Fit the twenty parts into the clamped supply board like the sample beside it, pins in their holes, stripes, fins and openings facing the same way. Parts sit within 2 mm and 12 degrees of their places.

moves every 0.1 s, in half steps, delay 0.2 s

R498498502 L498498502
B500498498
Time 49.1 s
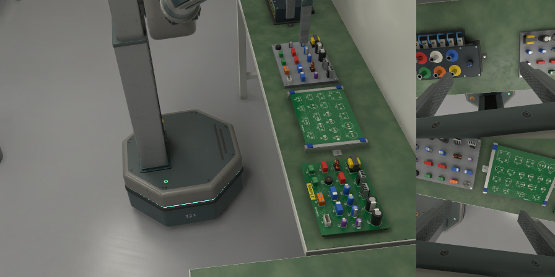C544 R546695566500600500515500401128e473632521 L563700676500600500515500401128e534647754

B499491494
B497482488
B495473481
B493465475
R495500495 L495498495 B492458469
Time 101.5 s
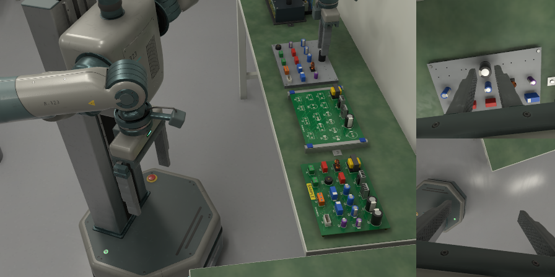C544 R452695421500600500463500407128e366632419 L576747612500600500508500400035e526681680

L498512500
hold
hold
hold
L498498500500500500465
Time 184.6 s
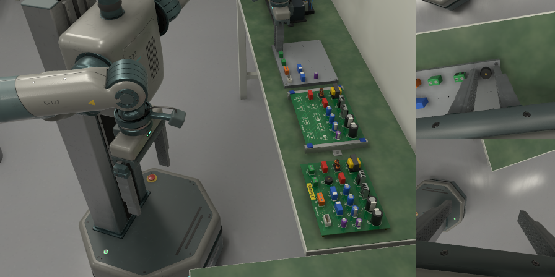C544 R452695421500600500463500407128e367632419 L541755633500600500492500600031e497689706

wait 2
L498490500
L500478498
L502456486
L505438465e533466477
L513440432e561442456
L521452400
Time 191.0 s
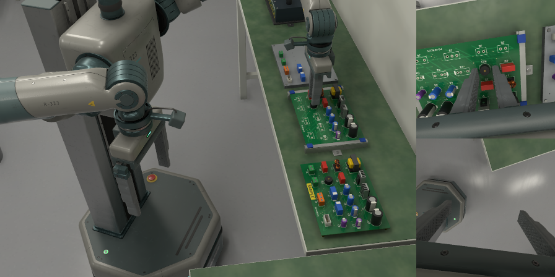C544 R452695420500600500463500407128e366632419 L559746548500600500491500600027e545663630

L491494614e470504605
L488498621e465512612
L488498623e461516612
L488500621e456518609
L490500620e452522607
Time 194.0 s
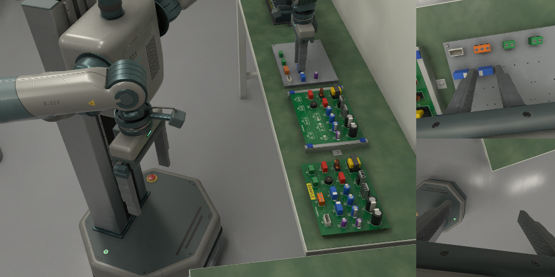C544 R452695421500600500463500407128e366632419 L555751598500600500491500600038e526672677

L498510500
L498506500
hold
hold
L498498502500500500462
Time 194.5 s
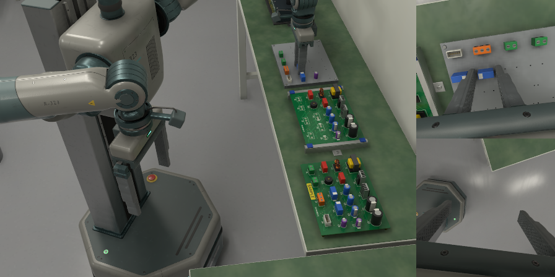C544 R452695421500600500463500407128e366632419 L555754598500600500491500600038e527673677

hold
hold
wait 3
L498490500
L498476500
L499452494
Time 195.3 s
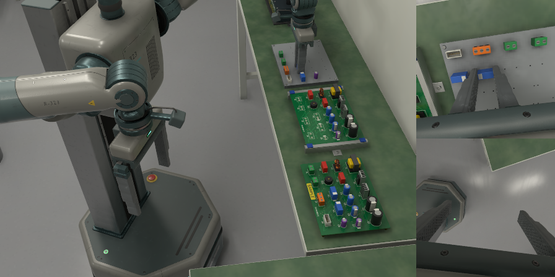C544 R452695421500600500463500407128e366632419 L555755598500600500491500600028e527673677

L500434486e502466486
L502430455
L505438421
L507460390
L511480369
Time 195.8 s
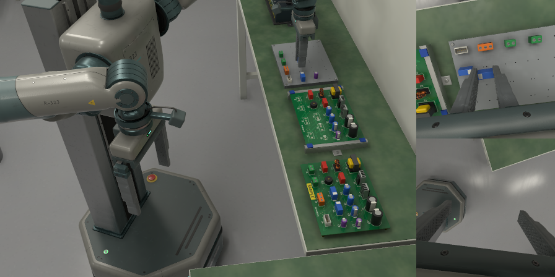C544 R452695421500600500463500407128e366632419 L555745595500600500491500600028e527669675

L510494361e557470367
L511496357
L509498358
L509498358
L510504361
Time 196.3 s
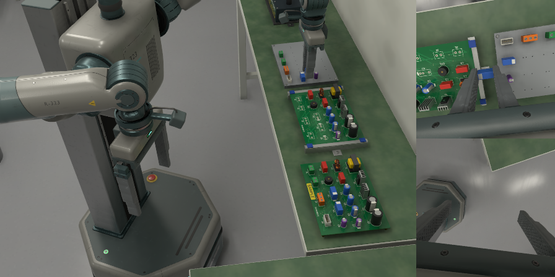C544 R452695420500600500463500407128e366632419 L558741569499600501491499600028e538661651

L508512368
L508528392
L506540423e513520420
L502540457e508518455
L500530484
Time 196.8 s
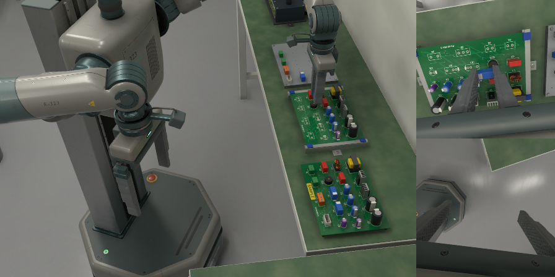C544 R452695420500600500463500407128e366632419 L560742541499600501491499600028e545661623

L500516498
hold
hold
hold
hold
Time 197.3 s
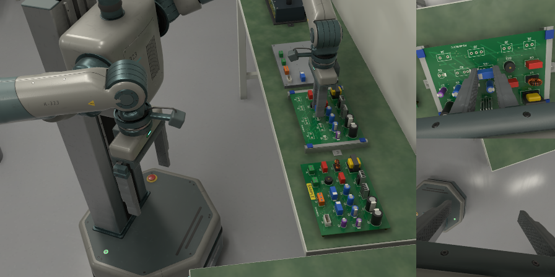C544 R451695420500600500463500407128e366632419 L560748535500600500491500600028e546664617

hold
hold
L499498504
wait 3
L501502504
L501506504
L501508504
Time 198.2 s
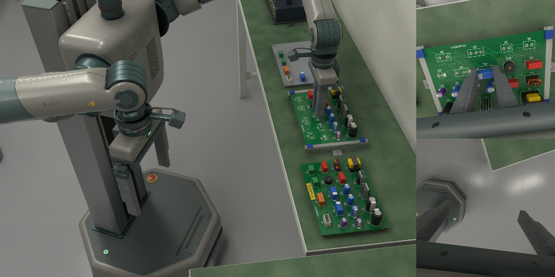C544 R451695420500600500463500407128e366632419 L560749535500600500491500600028e546664617

L498508502
hold
L498504502
hold
L498502502
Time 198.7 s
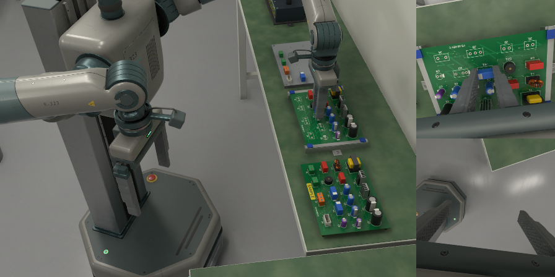C544 R452695420500600500463500407128e366632419 L561750535500600500491500600028e546665617

L498504502
L498506502
L498506502
L500506502
L500504502
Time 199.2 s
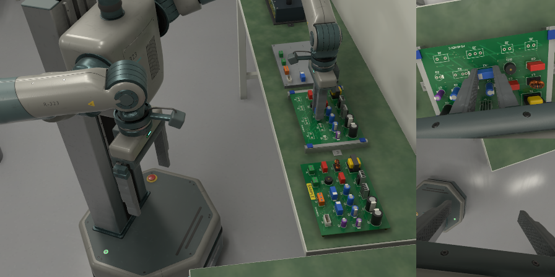C544 R451695420500600500463500407128e366632419 L560751535500600500492500600028e547665617

hold
hold
hold
L500500502500500500510
L500500502500500500506
hold
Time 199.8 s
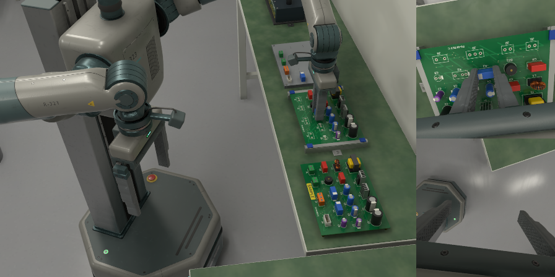C544 R451695420500600500463500407128e366632419 L561752535500600500492500600028e547666617

hold
L496492503
L498484502
L499470504
L499452506
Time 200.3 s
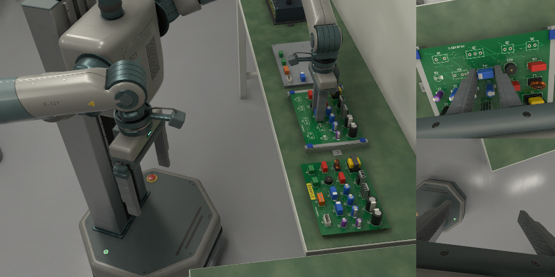C544 R451695420500600500463500407128e366632419 L561752535500600500492500600034e547666617

L497448521
L496458543
L493476572500500500505
L491490596
L489496614
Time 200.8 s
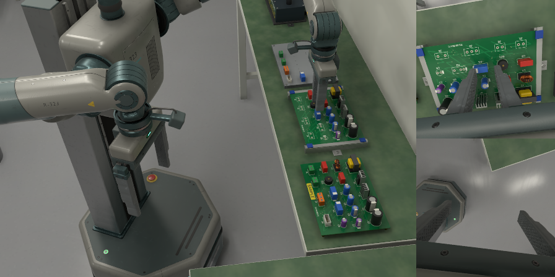C544 R451695420500600500463500407128e366632419 L560744539500600500491500600034e546662621

L488498621e476500610
L488498623
L488498621
L488498621
L488502619
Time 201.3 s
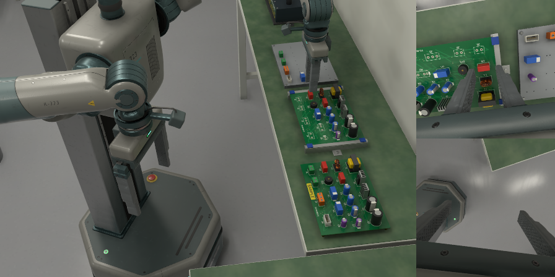C544 R451695420500600500463500407128e366632419 L558743562500600500492500600039e541662642

L490508604
L491518582
L493522551
L496522527
L497516510
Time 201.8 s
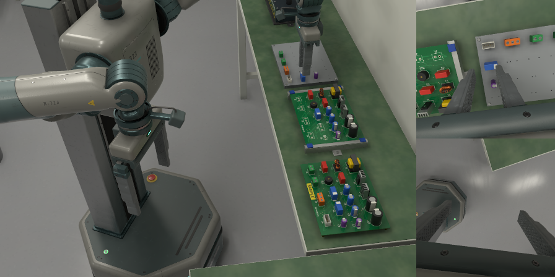C544 R451695421500600500463500407128e366632419 L556745584500600500492500600039e534666664

hold
hold
hold
hold
L498506500e501496496
L498516500
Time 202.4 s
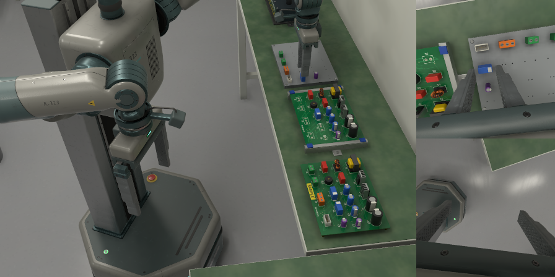C544 R452695420500600500463500407128e366632419 L556748586500600500492500600039e533668667

L498522500
L500524500
L500522502
L498520502
L498516502
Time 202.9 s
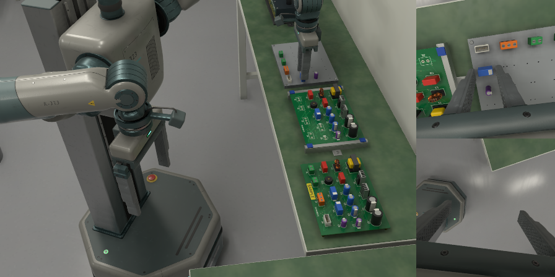C544 R452695420500600500463500407128e366632419 L556751586500600500492500600039e533669666

L498512500
hold
hold
hold
L498498502500500500461
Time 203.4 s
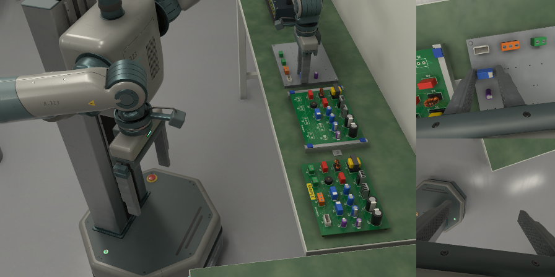C544 R452695420500600500463500407128e366632419 L556754586500600500492500600039e534670666

hold
hold
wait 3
L498490500
L499478496
L501452480
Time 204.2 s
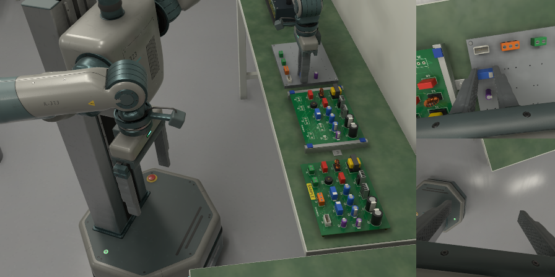C544 R452695420500600500463500407128e366632419 L556754586500600500492500600028e534670666

L502432455
L504428423e523452430
L506438396e533454403
L508460382e537462386
L509478374e538476380
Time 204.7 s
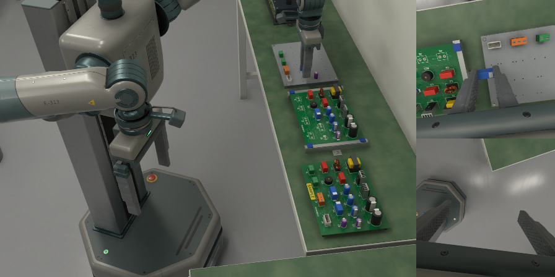C544 R451695421500600500463500407128e366632419 L557744577500600500492500600028e535665661

L509492374e534484376
L509496374498500498500
L509498374
L509500372
L509504374
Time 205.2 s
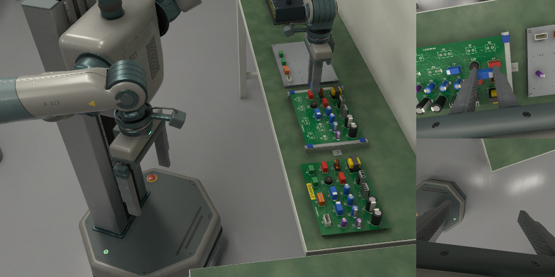C544 R452695420500600500463500407128e366632419 L559740551499600501492499600028e543659636

L508512380
L507528404
L505540431
L503540463
L500530486
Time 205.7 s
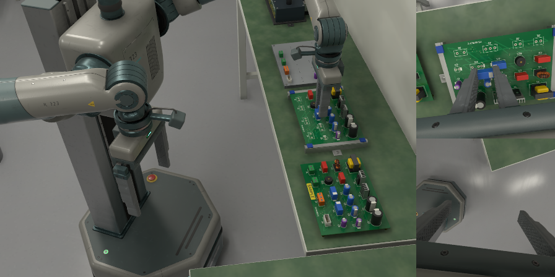C544 R451695420500600500463500407128e366632419 L561743526500600501492499600028e546661610

L500516498
hold
hold
hold
L498502502
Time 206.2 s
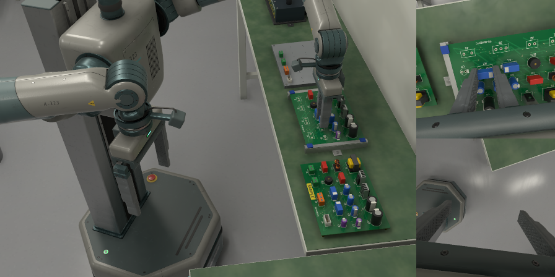C544 R451695420500600500463500407128e366632419 L562748523500600500492500600028e546665605

L498506502
L498508502
L498508502
hold
L499504504
hold
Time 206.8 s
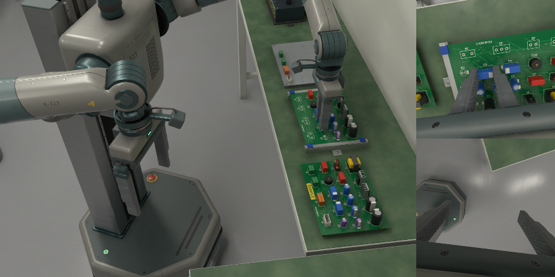C544 R451695420500600500463500407128e366632419 L562750523500600500492500600028e547666605

L501502504
L500504502
L500506502
L498508502
L498506502
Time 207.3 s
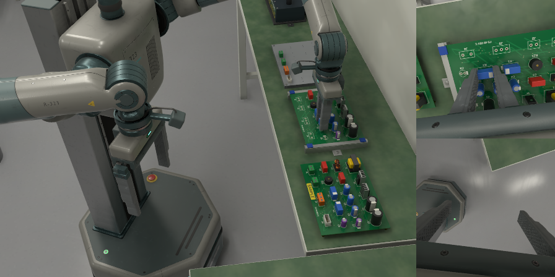C544 R451695420500600500463500407128e366632419 L562751523500600500492500600028e547666605

L498504502
hold
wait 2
L500500502500500500510
L500500502500500500506
hold
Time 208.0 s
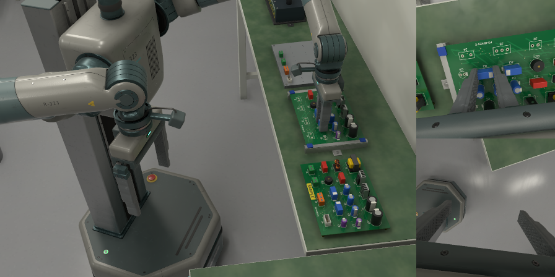C544 R451695420500600500463500407128e366632419 L562752523500600500492500600028e547667605

hold
L498496502
L498488502
L499478504
L499460506
L500448512e493470507
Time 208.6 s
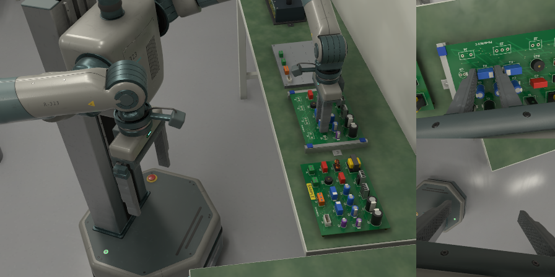C544 R451695420500600500463500407128e366632419 L562752523500600500492500600034e547667605

L500450532
L504464558500500500489
L506482590
L509492612
L511498624
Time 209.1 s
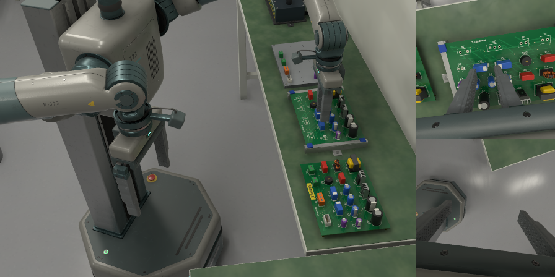C544 R451695420500600500463500407128e366632419 L562744527500600500492500600024e546662610

L509500628
L509498628
L509498630e475506614
L509498630e470506611
L509500628
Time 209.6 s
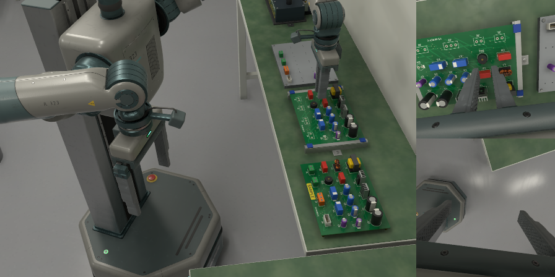C544 R452695420500600500463500407128e366632419 L564743551500600500492500600023e544662633

L509500626
L508502620
L507512598
L506522572
L501524540
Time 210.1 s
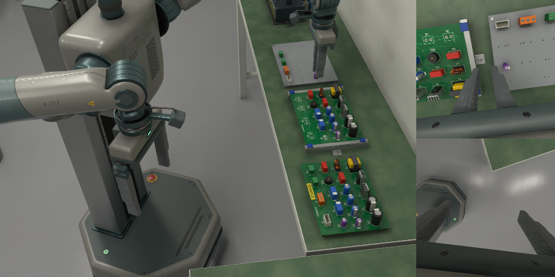C544 R451695420500600500463500407128e366632419 L567743578500600500492500600023e537665657

L500522518
hold
hold
hold
hold
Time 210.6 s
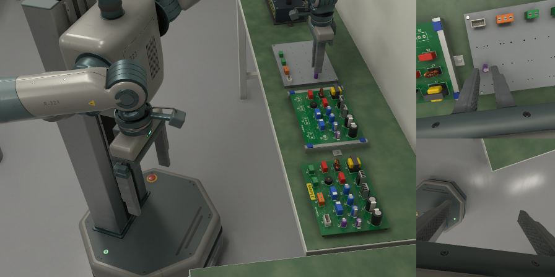C544 R452695420500600500463500407128e366632419 L567747587500600500492500600023e534668664

hold
hold
L498498500
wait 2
L498506500
L498516500
L498522500
L498524500e505506493
L498522502e503504496
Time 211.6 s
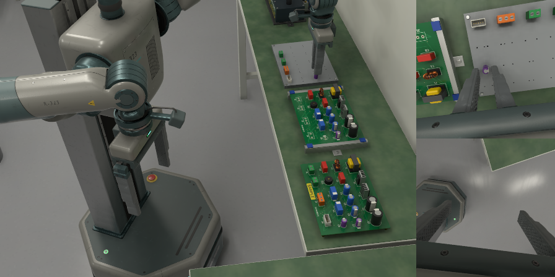C544 R452695420500600500463500407128e366632419 L567749586500600500492500600023e534669664

L498520502
L498516502
L498512502
hold
L498502500
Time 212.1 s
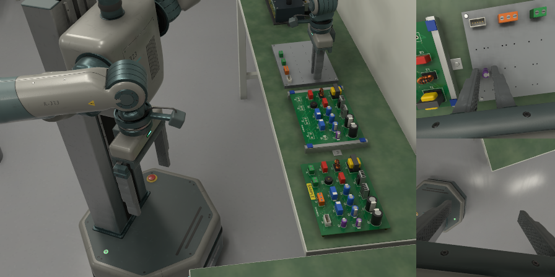C544 R452695420500600500463500407128e366632419 L567754587500600500492500600023e535670664

hold
L498498500500500500477
hold
hold
hold
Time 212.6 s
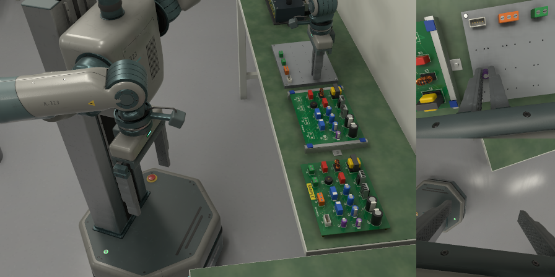C544 R452695420500600500463500407128e366632419 L567754586500600500492500600012e535671663

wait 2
L498490500
L497478496
L497454478
L496432454
L494428422
L492436396e528456409
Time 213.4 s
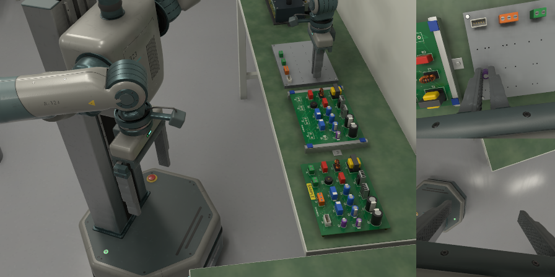C544 R452695421500600500463500407128e366632419 L567751585500600500492500600012e535669663

L490460378e534464391
L491478370e535476382
L488492368e532486379
L489498370e526490379
L489498370e522496378
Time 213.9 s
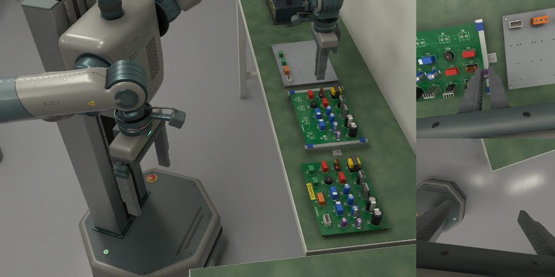C544 R452695420500600500463500407128e366632419 L566740565500600501492499600012e541661645

L491498370e516498377
L491498370e511500373
L491500370e505504374
L489504372e499508375
L490512378
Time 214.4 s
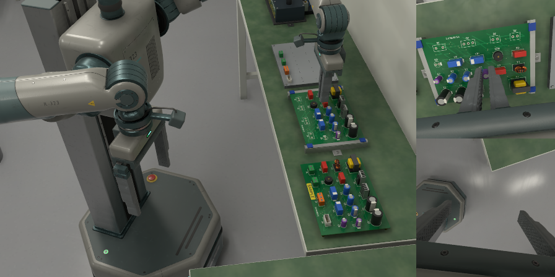C544 R451695420500600500463500407128e366632419 L564740537500600501492499600012e545660618

L491528402498500498500
L495540430
L497540462
L498530484
hold
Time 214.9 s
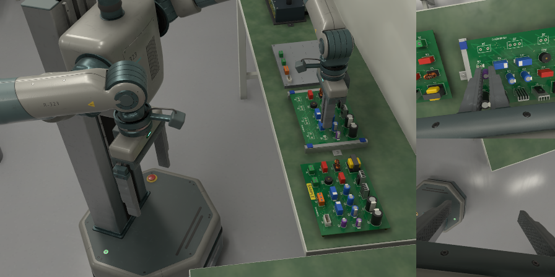C544 R451695420500600500463500407128e366632419 L562744513500600501492499600012e545663596

L498506502
hold
hold
hold
L498498502
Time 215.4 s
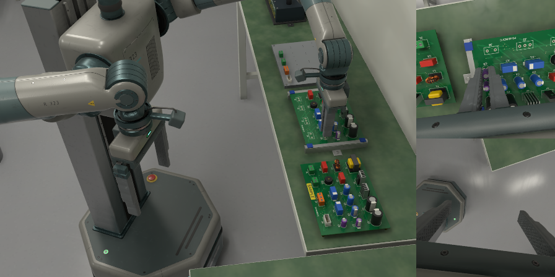C544 R451695420500600500463500407128e366632419 L562748511500600500492500600012e545665593

L498500502
L498504502
L498508502
L499508504
L499506504
hold
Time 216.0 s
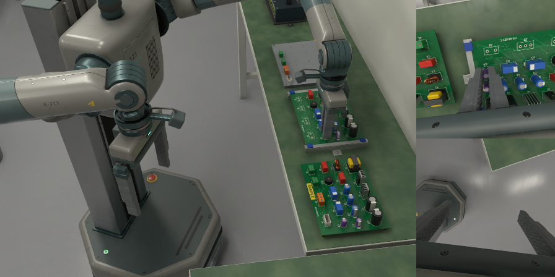C544 R451695420500600500463500407128e366632419 L562749511500600500492500600012e545666593

L498502502
hold
L498502502
L500504502
L500506502
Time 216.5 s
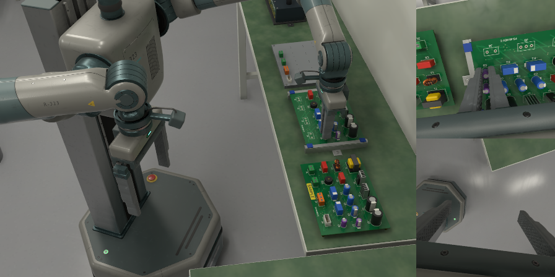C544 R451695420500600500463500407128e366632419 L562750511500600500492500600012e545667593

L500508502
hold
hold
L498500502
hold
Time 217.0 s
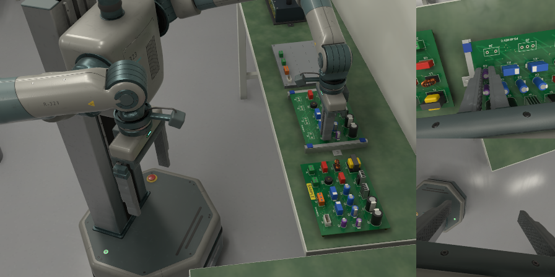C544 R451695420500600500463500407128e366632419 L562752511500600500492500600012e546667593

hold
hold
L498498502500500500510
L498498502500500500506
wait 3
L499490504
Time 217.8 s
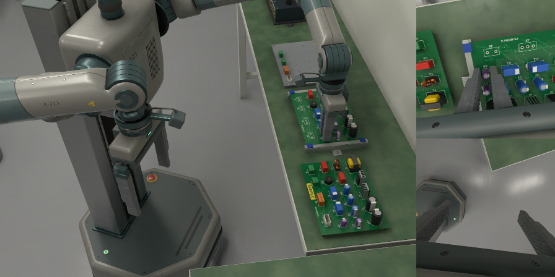C544 R451695420500600500463500407128e366632419 L562752511500600500492500600018e546667593

L499480504
L499464504
L499452506
L495458525
L490472548498500500512
L483488583
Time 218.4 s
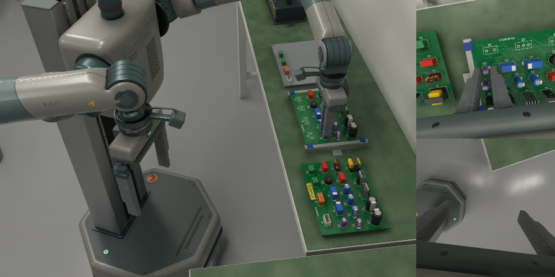C544 R451695420500600500463500407128e366632419 L562746512500600500492500600018e545665594

L478494610
L475498628
L474498635e494486624
L474498635
L472498635502500502500
